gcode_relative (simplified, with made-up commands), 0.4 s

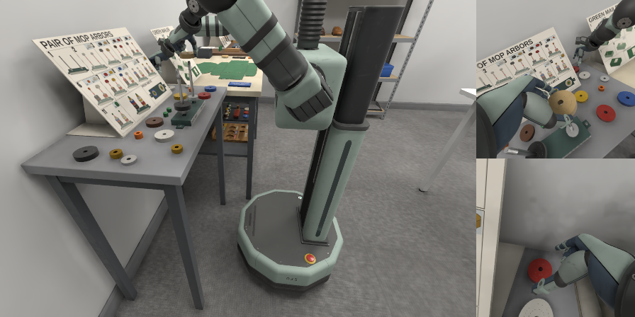R 705 -276 892, 21 46 -87, 91 -40 0, 55, tips 12 -8 104, 13 83 106, 5 36 62, -9 33 56. L 448 -57 1019, -4 -50 -87, -100 8 0, 31, tips 13 -10 104, 12 -68 105, 5 -38 52, -9 -36 47. Base. Camera 177 740 1150, 9 -81 -57, -99 -11 0

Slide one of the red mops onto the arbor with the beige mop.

T1 G91 G1 X9.3 Y7.0 Z-28.3 A0.4 B-0.3 C-0.8 S54.6
T2 G91 G1 X0.0 Y0.0 Z0.0 A0.0 B0.0 C0.0 S15.6
